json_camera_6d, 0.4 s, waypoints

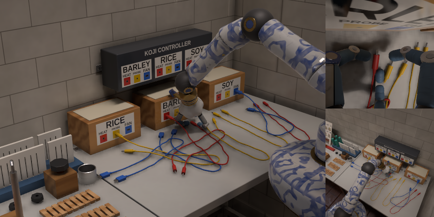R 118 50 1800, 17 55 82, 94 -33 3, 36, tips 0 -26 133, 23 13 133, -23 13 132. Base. Camera 1548, -1 -92 -38
{"arm": {"position": [0.118, 0.050, 1.800], "rotation": [-0.285, -0.771, 0.569, 0.944, -0.329, 0.028], "gripper": 0.036, "thumb": [0.000, -0.026, 0.133], "index": [0.023, 0.013, 0.133], "middle": [-0.023, 0.013, 0.132]}, "base": [0.000, 0.000, 0.000]}

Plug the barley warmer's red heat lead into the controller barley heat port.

{"arm": {"position": [0.112, 0.059, 1.794], "rotation": [-0.502, -0.728, 0.467, 0.865, -0.428, 0.262], "gripper": 0.024, "thumb": [0.000, -0.022, 0.131], "index": [0.016, 0.009, 0.130], "middle": [-0.017, 0.010, 0.130]}, "base": [0.000, 0.000, 0.000]}
